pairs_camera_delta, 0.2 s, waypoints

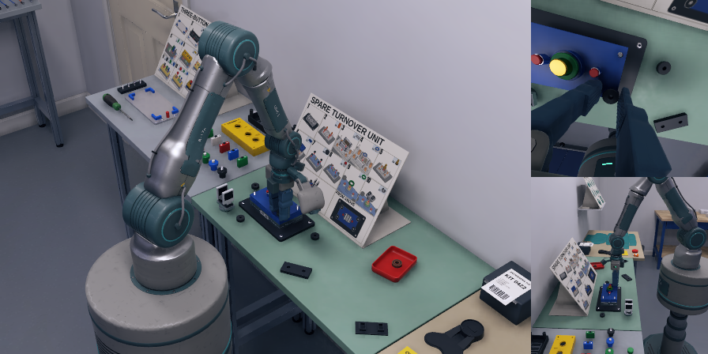R 51 107 2065, 2 81 58, 53 48 -70, 29. Base. Camera 2218, -2 -81 -58

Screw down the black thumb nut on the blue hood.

position x=+0 y=-1 z=+2 rotation rx=+0.0 ry=+1.6 rz=+1.2 grip=-29 | base forward=-1 left=-1 turn_left=+0.0
